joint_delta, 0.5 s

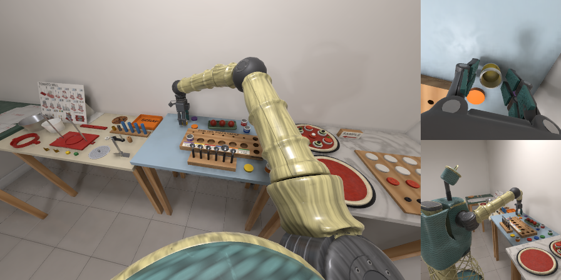R joints 111 19 41 61 -50 -67 -31, 970 -208 39, 1 0 -100, 82 -57 1, 58. Torso joints 554. Base. Head -24 41. Camera 127 -35 590, 69 -31 -66, -41 -91 0

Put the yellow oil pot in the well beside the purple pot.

R500500499499501500504478 B500500500
